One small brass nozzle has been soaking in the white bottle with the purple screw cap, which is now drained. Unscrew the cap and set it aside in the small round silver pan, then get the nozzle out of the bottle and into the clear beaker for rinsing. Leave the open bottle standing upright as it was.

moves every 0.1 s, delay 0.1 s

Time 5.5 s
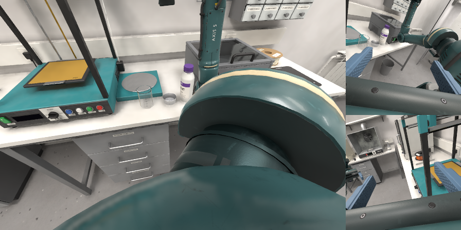C546 R467501349401507492492501600110e530571349 L415536262574508567566480428110e404589187

hold
R500498500 L500498500
R500492500e500492500 L500492500e500492500
R500484500e500484500 L500484500e500483500
R500477500e500477501 L500477500e499478500
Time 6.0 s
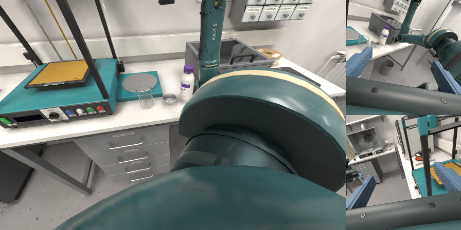C546 R467501349401507492492501600110e530571349 L415536262574508567566480428110e404588187

R500474500e501474502 L500475500e498477501
R500476500e501475502 L500476500e498477501
R500480500e500480500 L500479500e500480500
R500480500e500481500 L500480500e500480500
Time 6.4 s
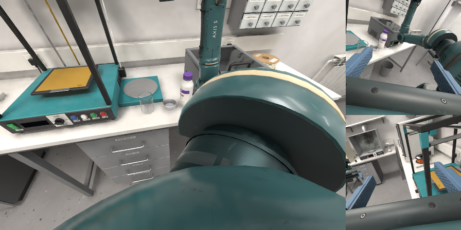C546 R467500349401507492492501600110e530569350 L415534262574508567567480428110e403587187

R500481500e500482499 L500482500e501481500
R500480500e500480500 L500481500e501480500
R500481500e500481499 L500481500e501480500
R500485500e499485497 L500484500e503482498
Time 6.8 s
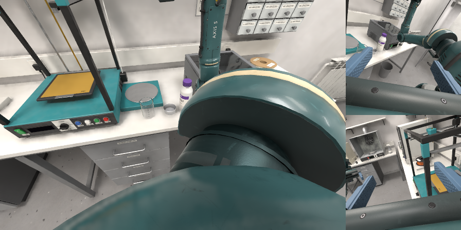C546 R467500349401507492492501600110e530570350 L415535262574508566566480428110e403588187

R500492500e498492497 L500492500e503489498
hold
hold
hold
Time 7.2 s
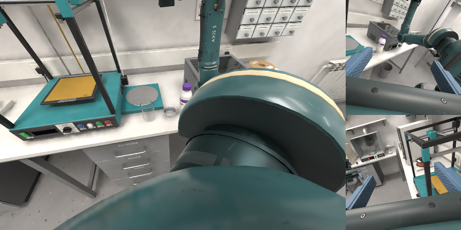C546 R467502349401507492492502600110e530572349 L415537262574508566566480428110e404589186

hold
R505508509493501494462
R510517518486502487500
R513522524479504482500
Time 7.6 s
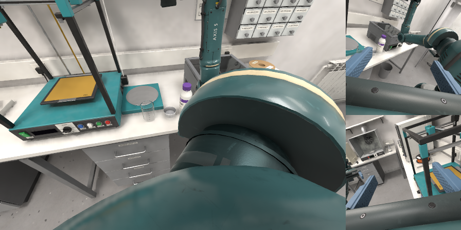C546 R468504352401512492493509599099e531571349 L415536262574508567566480428110e404589187

R515524526475507478500
R515525526473510476500
R515524525473513476500e537471501
R514522523474515477500e537468499
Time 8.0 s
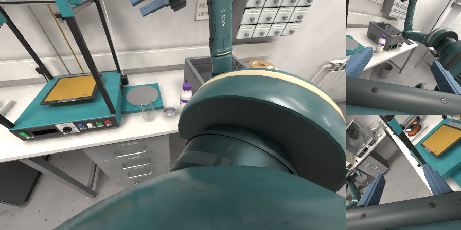C546 R475516364411544493517548586072e546560350 L415536262574508567566480428110e404589186

R515522522474518477500e528467499
R514521522475520478500e522469498
R514520522476522479500e522467496
R515519520477525481500e522466494
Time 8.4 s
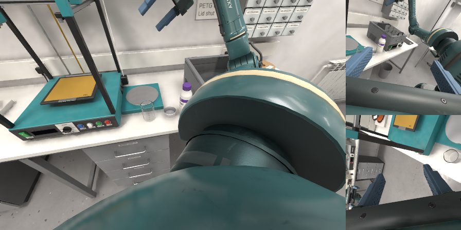C546 R482525373428569494557563552072e558546349 L415536262574508567566480428110e404589187

R515520519478527482500e523464490
R515521518480528483500e525456487
R515521518481529484500e520452484
R516520516482531486500e511465488
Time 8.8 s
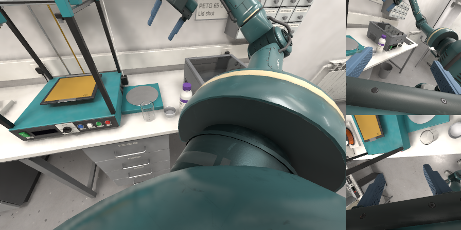C546 R488534381447584496584554502072e567528344 L415536262574508567566480428110e404589187

R515521515483532487500e503479494
R515523514484533489500e502488496
R516524512485534489500e502490496
R517524510487535490500
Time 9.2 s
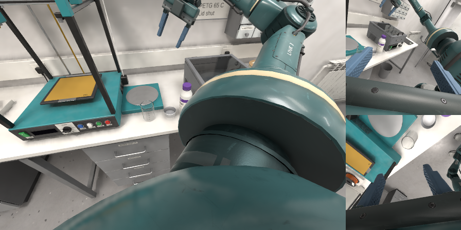C546 R495544387461592496580532449072e568521341 L415536262574508567566480428110e404589187

R517525509488536490500
R517527506489535490500
R518529505490536490500
R519530503491536490500
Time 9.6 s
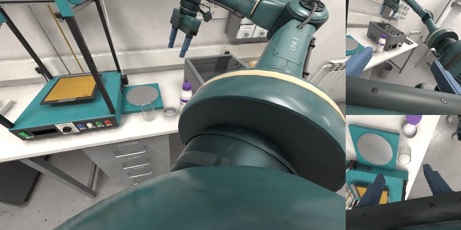C546 R503556390474597498544510411072e570517339 L415536262574508567566480428110e404589187

R520531501493536489500
R520532501495535489500
R519533501496534489500
R517533501497530490500
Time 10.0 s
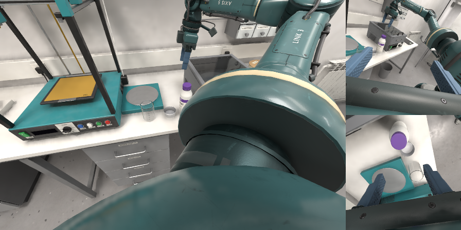C546 R511570391490599500493499400072e570512337 L415536262574508567566480428110e404589187

R515531501499524491500
R510526501500515494500
R505520500500508497500
R502512500500503498500
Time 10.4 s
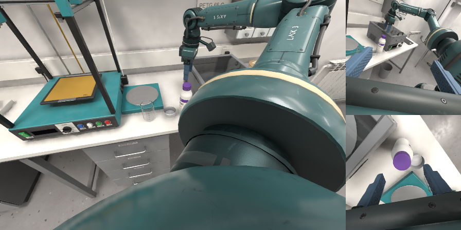C546 R516581391499600500468500405072e569511338 L415536262574508567566480428110e404589187

hold
hold
hold
hold
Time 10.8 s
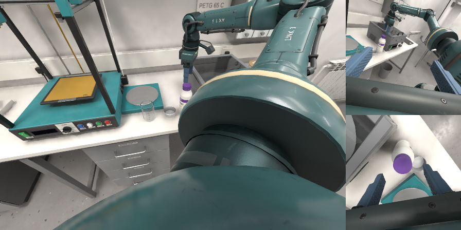C546 R516583391500600500467500406072e568512339 L415536262574508567566480428110e404589187

R499510501
R499520502
R500524502
R500522501
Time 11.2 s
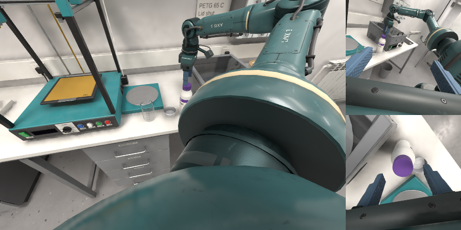C546 R516590392500600500467500406072e568515340 L415536262574508567566480428110e404589187

R499517500
R500513500
R500507500
R500502500
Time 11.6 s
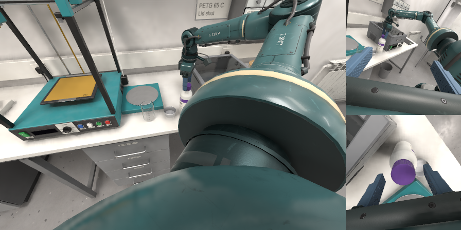C546 R516596392500600500467500406072e567517341 L415536262574508567566480428110e404588187

hold
hold
R500500500500500500460 L500500500500500500490
R500500500500500500460
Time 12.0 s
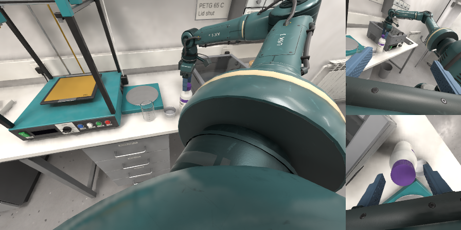C546 R516596392500600500467500406066e567517341 L415536262574508567566480428104e404589187

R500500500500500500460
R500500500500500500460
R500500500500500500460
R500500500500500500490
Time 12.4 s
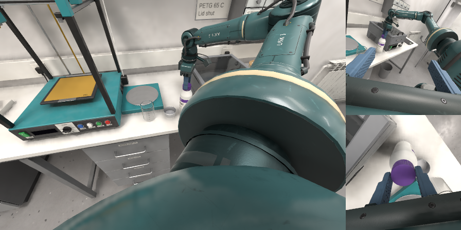C546 R516596392500600500467500406042e567517341 L415536262574508567566480428100e404589187

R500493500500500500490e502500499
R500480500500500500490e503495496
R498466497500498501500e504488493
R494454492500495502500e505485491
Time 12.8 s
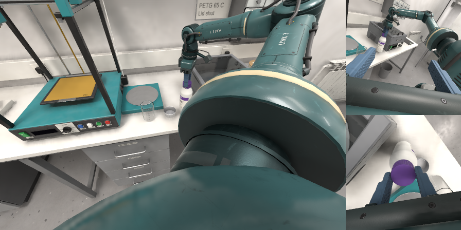C546 R516588391500600500468500405043e568515339 L415536262574508567566480428100e404589186

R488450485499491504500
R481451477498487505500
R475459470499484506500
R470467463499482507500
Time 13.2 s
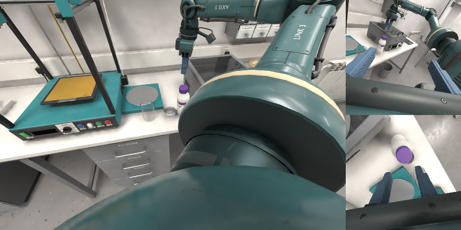C546 R509569384494600499483498401041e570510336 L415536262574508566566480428100e404589187

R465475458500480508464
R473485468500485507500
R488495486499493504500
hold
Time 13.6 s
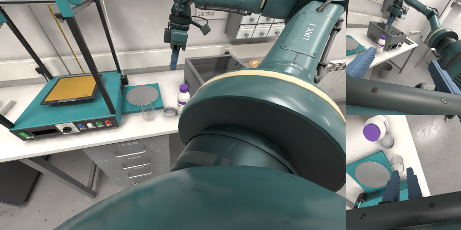C546 R497560369484599496508497400005e572509335 L415536262574508566566480428100e404589187

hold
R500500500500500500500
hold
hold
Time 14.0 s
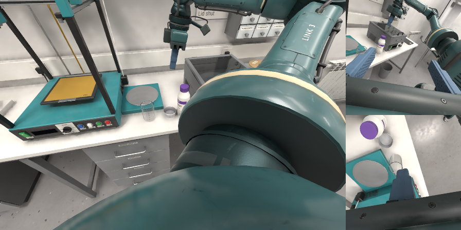C546 R497560369484599496508497400000e572509335 L415536262574508567566480428100e404589187

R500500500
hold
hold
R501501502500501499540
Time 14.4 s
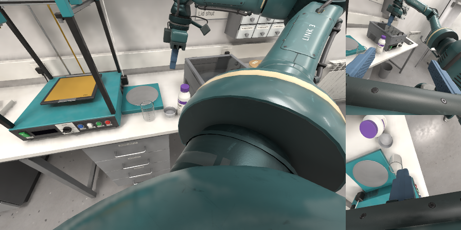C546 R497560369484599496508497400000e572509334 L415536262574508567566480428100e404589187

R508510511500505497540
R516519521500509495540
R523528530500516493540
R527533535501522492540
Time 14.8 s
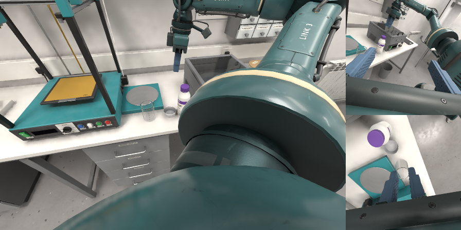C546 R504567378491600497493497400029e570509336 L415536262574508567567480428100e404589187

R525534532501521493540
R521533525501517494534
R513528515501510496500
R506523507501505498500
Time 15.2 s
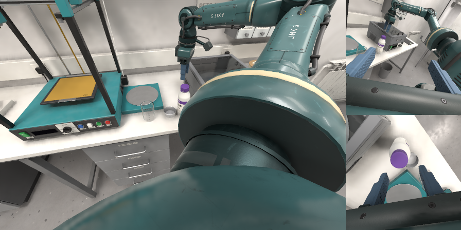C546 R513581388499600499469499405065e568512339 L415536262574508567567480428100e404589186

R502513503
hold
hold
hold
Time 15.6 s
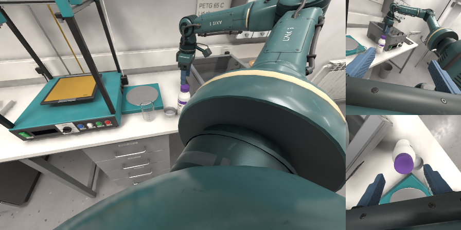C546 R513585389500600500467500406072e568513339 L415536262574508567566480428100e404589187

R500513500
R500526499
R500527499
R500520500
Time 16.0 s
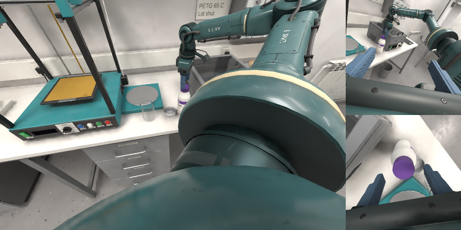C546 R513593389500600500467500406072e567515340 L415536262574508567566480428100e404589186

R500511500
hold
hold
hold
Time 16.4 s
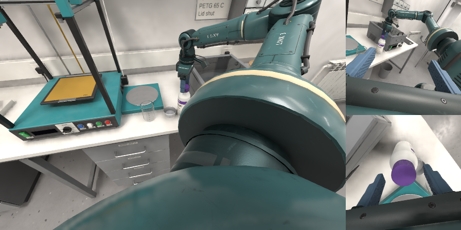C546 R513596389500600500467500406072e567517341 L415536262574508567566480428100e404589186

R499500500500500500460
R499500500500500500460
R500500500500500500460
R501500500500500500460
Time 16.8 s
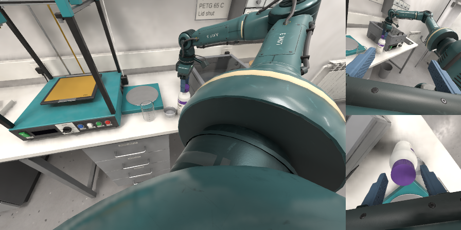C546 R513596389500600500467500406057e567517341 L415536262574508567566480428100e404589187

R500500500500500500460
R500500500500500500460
R500500500500500500490
R500500500500500500490
